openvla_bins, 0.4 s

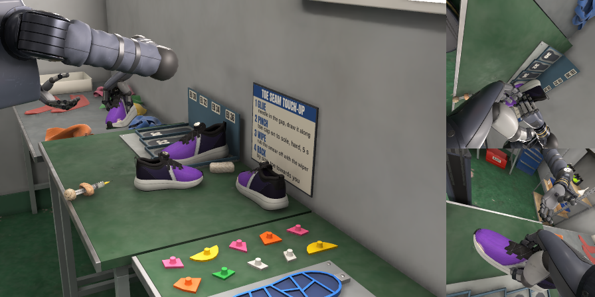R -350 -134 1727, 16 94 31, -99 13 11, 36, tips 16 20 123, 21 73 125, 4 70 125, -13 70 121, -28 71 109. L -526 -210 1762, 94 -33 -7, -34 -91 -25, 73, tips 15 -3 124, 21 -91 125, 4 -91 125, -12 -91 121, -27 -89 109. Base. Camera 1504, 0 -94 -34

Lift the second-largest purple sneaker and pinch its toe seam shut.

174 79 113 127 173 117 50 128 131 128 128 125 128 128 124 128 129 127 128 129 127 128 183 146 90 128 138 131 193 128 128 128 128 128 128 128 128 128 128 128 128 128 128 128 128 128 128
